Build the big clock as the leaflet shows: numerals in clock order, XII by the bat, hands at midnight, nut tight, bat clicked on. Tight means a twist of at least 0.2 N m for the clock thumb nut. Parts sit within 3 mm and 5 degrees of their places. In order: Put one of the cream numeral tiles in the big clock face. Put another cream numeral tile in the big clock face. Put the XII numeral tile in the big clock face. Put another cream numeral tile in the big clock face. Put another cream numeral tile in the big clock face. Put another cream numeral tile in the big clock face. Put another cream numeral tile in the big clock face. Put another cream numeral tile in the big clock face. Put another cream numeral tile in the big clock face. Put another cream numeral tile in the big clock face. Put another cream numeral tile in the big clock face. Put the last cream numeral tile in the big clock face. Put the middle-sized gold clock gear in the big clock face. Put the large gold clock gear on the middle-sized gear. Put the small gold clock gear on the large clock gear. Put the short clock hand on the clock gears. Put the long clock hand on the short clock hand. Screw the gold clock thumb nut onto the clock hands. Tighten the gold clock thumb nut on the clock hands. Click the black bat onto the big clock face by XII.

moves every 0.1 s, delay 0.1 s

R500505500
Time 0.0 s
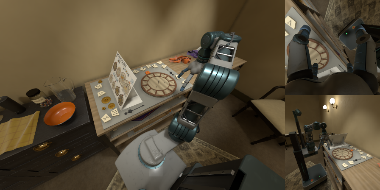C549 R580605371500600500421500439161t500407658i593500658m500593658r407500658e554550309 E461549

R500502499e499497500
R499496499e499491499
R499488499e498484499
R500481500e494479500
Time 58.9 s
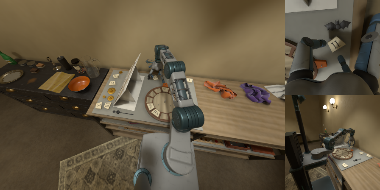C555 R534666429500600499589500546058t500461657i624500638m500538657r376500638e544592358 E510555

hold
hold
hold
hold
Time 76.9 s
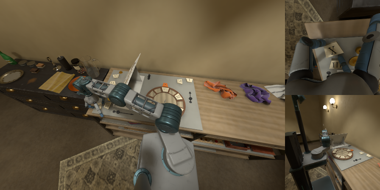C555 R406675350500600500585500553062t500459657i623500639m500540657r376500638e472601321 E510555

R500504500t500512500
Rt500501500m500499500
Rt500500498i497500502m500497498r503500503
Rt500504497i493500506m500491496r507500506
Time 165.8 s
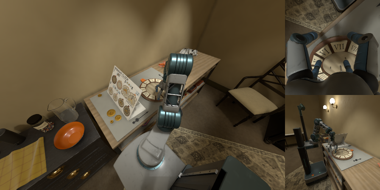C548 R548664401500600500426500567123t500429658i571500658m500571658r429500657e538557344 E459548

hold
Rt500512500i489500500m500489500r512500500
hold
Rt500512500i489500500m500489500r512500500
Rt500512500i489500500m500489500r512500500
Rt500511500i488500500m500489500r512500500
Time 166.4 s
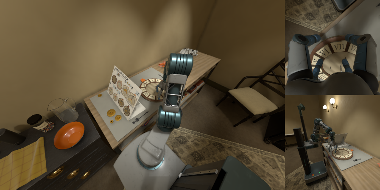C548 R548664401500600500426500567101t500441658i561500658m500561658r440500657e538557344 E459548

Rt500505500i495500500m500490500r505500500
Rt500503500i495500500m500495500r505500500
Rt500503499i496500499m500497499r504500499
Rt500508498i489500498m500491498r511500498
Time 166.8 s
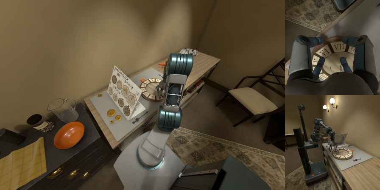C548 R548664401500600500426500567082t500450658i552500658m500551658r449500658e538557344 E459548

Rt500501500i498500500m500499500r501500500
Rt500498501
Rt500496501
hold
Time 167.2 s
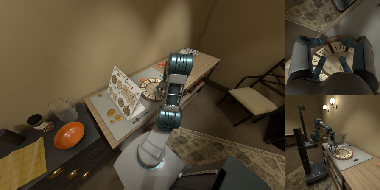C548 R548664401500600500426500567075t500454657i546500657m500547657r454500657e538557344 E459548

R499500499t500506500i494500500m500494500r506500500
R494492497t500512500i488500500m500488500r512500500
R487482494t500512500i488500500m500488500r512500500
R480471490t500512500i488500500m500487500r512500500
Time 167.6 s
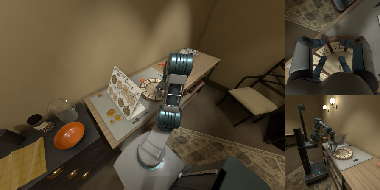C548 R546661400500600500426500567062t500460658i540500658m500541658r460500657e537556343 E459548

R475463488501500500500t500512500i488500500m500487500r512500500
R471456485502500500500t500511500i488500500m500488500r512500500
R468452483503500500500t500508497i488500496m500488496r512500496
R467451482504500501500t500503500i496500500m500496500r504500500
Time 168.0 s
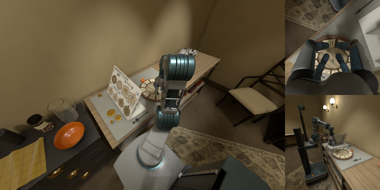C548 R535645395500600503426498567033t500474658i526500658m500526658r474500657e532551330 E459548

R466450483504500501500t500508497i488500495m500487495r512500495
R467449483505500501500t500516492i476500487m500476487r523500488
R467449483505500502500t500502499i497500499m500496499r503500499
R467449483505500503500t500492504i510500505m500511505r490500505e502505472
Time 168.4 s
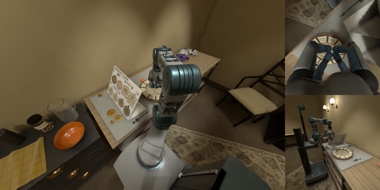C548 R523626389500600510426493567010t500484653i513500652m500513652r486500652e528550312 E459548

R465451482505499504500e505506479
R457466478504499505500t500495503
R448483473503500506500
R442496471501500507500
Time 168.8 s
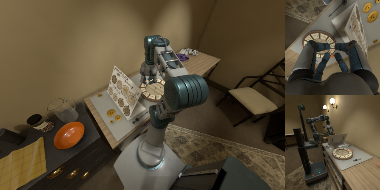C548 R505606380494598518427483566028t500476658i522500657m500523657r477500657e529553301 E459548

R442502471499499506500
R444511472497499505500
R446521474496499503500
R454536479495500501500
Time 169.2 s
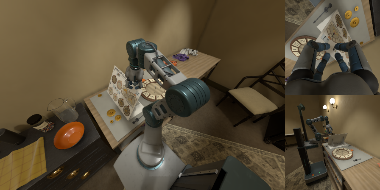C548 R482607369487598517428479566028t500476658i523500657m500523657r477500657e532556298 E459548

R463549483495500499500e491495519
R469555485495500497500
R471556486494499497500
R470556486494499497500
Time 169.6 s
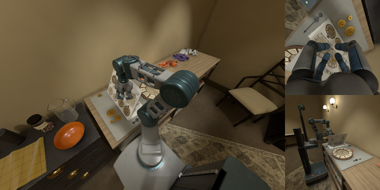C548 R467627361490599511427486567028t500476658i523500657m500523657r477500657e528555306 E459548

R471557486495500497500
R471557486496500497500
R472555486496500497500e455494533
R475551488497500497500e458498535
